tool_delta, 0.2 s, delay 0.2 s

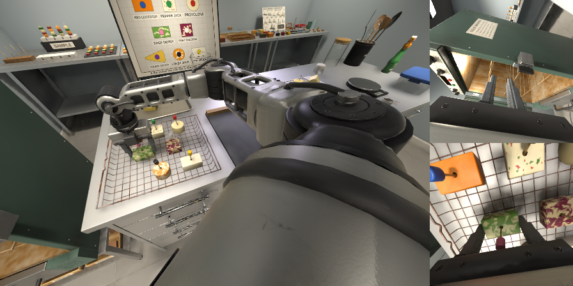R -265 409 333, 0 100 0, 94 0 34, 69. L -416 303 -39, -80 0 60, 0 100 0, 22. Base. Head -54 48. Camera 444, 0 74 67, 100 0 0

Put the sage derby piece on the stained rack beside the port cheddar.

R500501507500500500513 L500500500 B500500500
